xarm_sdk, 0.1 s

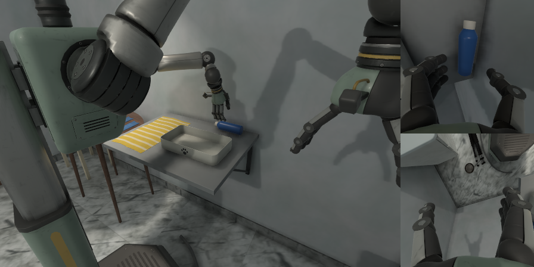R 311 -580 1144, 0 0 -100, 0 100 0, 126, tips 0 -75 145, 23 74 147, 0 74 147, -23 74 147. L 730 54 932, 40 -2 -92, 89 23 38, 77, tips 0 48 145, 23 -46 147, 0 -46 147, -23 -47 147. Base. Camera -54 -623 1338, 59 66 -46, 74 -67 -2
right.set_servo_cartesian([311.3, -579.9, 1144.3, 179.9, -0.1, -180.0])
right.set_gripper_position(850)
right.move_thumb(0.0, -75.3, 145.1)
right.move_index(23.0, 73.6, 146.7)
right.move_middle(0.0, 73.6, 146.7)
right.move_ring(-23.0, 73.6, 146.7)
left.set_servo_cartesian([730.3, 54.4, 931.5, 157.5, 6.3, 102.0])
left.set_gripper_position(518)
left.move_thumb(0.0, 48.1, 144.8)
left.move_index(23.0, -46.4, 146.8)
left.move_middle(0.0, -46.5, 146.6)
left.move_ring(-23.0, -46.6, 146.6)
base.move(0.0, 0.0, 0.0)

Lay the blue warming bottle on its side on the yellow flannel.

right.set_servo_cartesian([311.4, -580.1, 1144.1, 180.0, -0.2, -180.0])
left.set_servo_cartesian([740.7, 54.3, 905.9, 157.3, 6.6, 102.0])
left.set_gripper_position(522)
left.move_thumb(0.0, 48.5, 144.8)
left.move_index(23.0, -46.7, 146.8)
left.move_middle(0.0, -46.8, 146.6)
left.move_ring(-23.0, -46.3, 146.5)
